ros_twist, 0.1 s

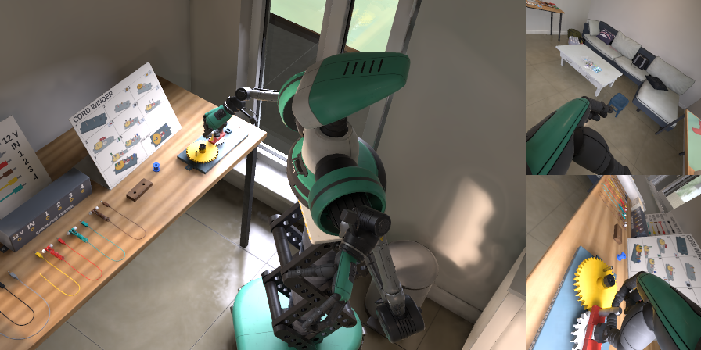R 271 -559 64, 20 -24 -95, 87 49 6, 3, tips 18 34 106, 18 58 108, 7 45 62, -10 42 56, -22 42 51. L 221 502 569, 85 -1 -53, 8 -98 15, 96, tips 15 12 123, 21 -106 124, 4 -106 125, -13 -107 122, -28 -104 102. Base. Camera 497 1119 1613, -18 -67 -72, -98 18 8

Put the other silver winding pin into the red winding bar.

right_twist: {linear: {x: 0.000, y: 0.000, z: 0.000}, angular: {x: 0.00, y: 0.00, z: 0.00}}
right_gripper: {position: 0.005}
right_thumb: {thumb_x: 0.000, thumb_y: -0.012, thumb_z: 0.006}
right_index: {index_x: 0.000, index_y: 0.000, index_z: 0.000}
right_middle: {middle_x: 0.000, middle_y: 0.000, middle_z: 0.000}
right_ring: {ring_x: 0.000, ring_y: 0.000, ring_z: 0.000}
right_little: {little_x: 0.000, little_y: 0.000, little_z: 0.000}
left_twist: {linear: {x: 0.000, y: 0.000, z: 0.000}, angular: {x: 0.00, y: 0.00, z: 0.00}}
left_gripper: {position: 0.096}
left_thumb: {thumb_x: 0.000, thumb_y: 0.000, thumb_z: 0.000}
left_index: {index_x: 0.000, index_y: 0.000, index_z: 0.000}
left_middle: {middle_x: 0.000, middle_y: 0.000, middle_z: 0.000}
left_ring: {ring_x: 0.000, ring_y: 0.000, ring_z: 0.000}
left_little: {little_x: 0.000, little_y: 0.000, little_z: 0.000}
cmd_vel: {linear: {x: 0.000, y: 0.000}, angular: {z: 0.00}}
